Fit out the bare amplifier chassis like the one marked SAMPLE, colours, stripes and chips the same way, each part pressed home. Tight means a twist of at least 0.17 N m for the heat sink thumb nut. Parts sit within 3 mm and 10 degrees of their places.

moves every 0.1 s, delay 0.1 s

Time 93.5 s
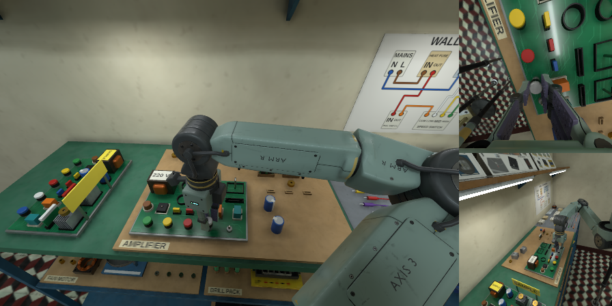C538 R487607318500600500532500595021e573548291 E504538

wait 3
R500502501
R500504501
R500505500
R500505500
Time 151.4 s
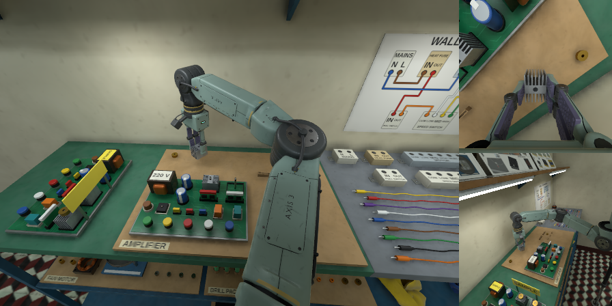C538 R473600390500600501431499573036e536556326 E504538

R541484456499529500500
R544495452499532500500
R545500450499533501500
R543500453498531501500
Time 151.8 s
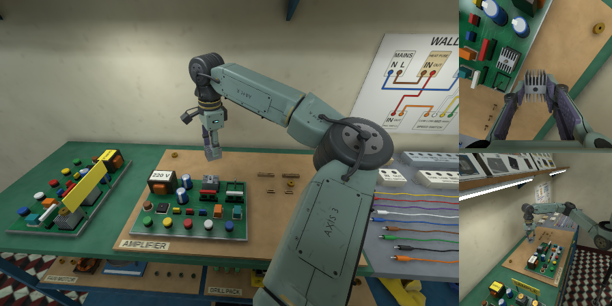C538 R490592372500600502466499594036e555549312 E504538

R536501461498526500500
R525504472498519500500
R513508486499510500500
R505511495
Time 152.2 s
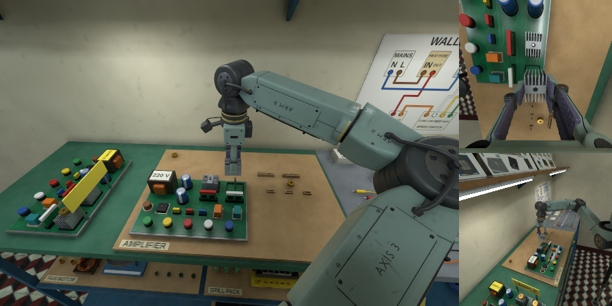C538 R505592355500600501503499600036e570547295 E504538

R501508499
R500503500
hold
R500500500500501500500
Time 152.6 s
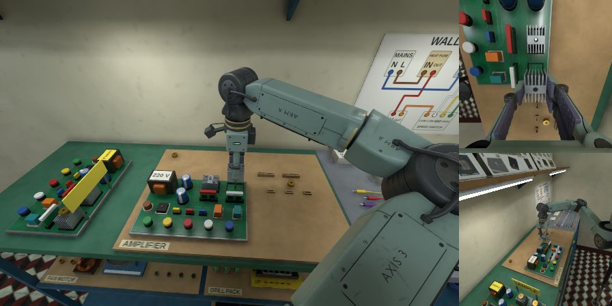C538 R506595354500600500506500600036e572548293 E504538

hold
R500499500500500500500
hold
hold
R499501500
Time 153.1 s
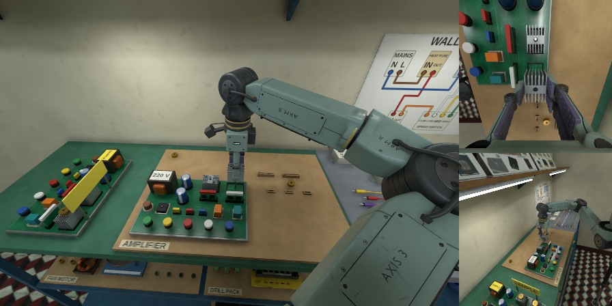C538 R506595354500600500507500600036e572548293 E504538

R499502500
R499503500
R500504500
R500505500
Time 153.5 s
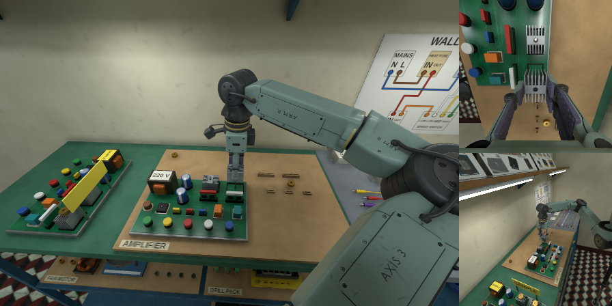C538 R506596354500600500507500600036e572548293 E504538

R500506500
R500507500
R500508500
R500511500
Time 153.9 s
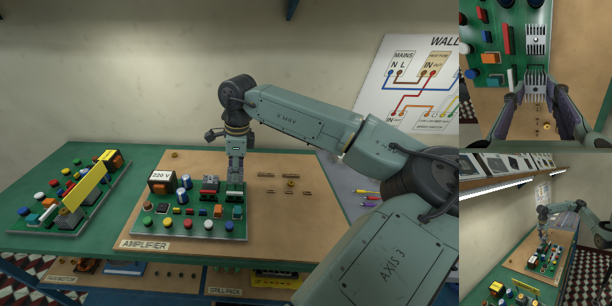C538 R506599354500600500507500600036e572550294 E504538

R500513500
R500514500
R500513500
R500510500
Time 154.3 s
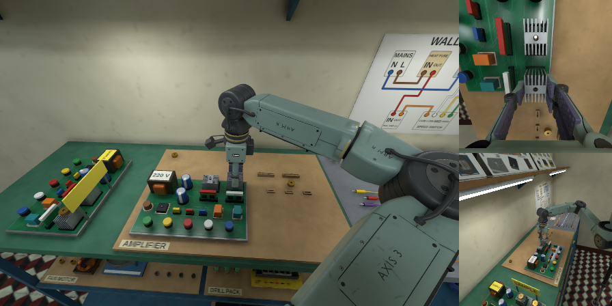C538 R506605354500600500507500600036e573552294 E504538

R500507500
R500505500
R500505500
R500505500
